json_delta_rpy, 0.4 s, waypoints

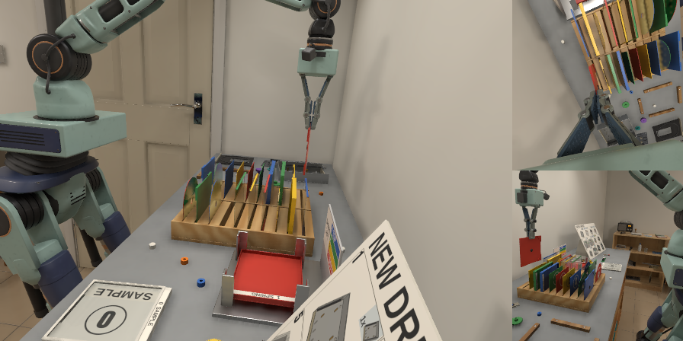R 667 97 1070, 1 3 -100, -100 7 -1, 1. Base. Camera 628 -742 1178, -11 95 -29, 99 14 7

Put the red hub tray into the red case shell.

{"arm": {"position": {"x": -32.8, "y": -38.6, "z": 32.8}, "rotation": {"roll": 9.6, "pitch": 4.8, "yaw": -33.7}, "grip": 0.00}, "base": {"forward": -0.1, "left": -0.1, "turn_left": 0.0}}
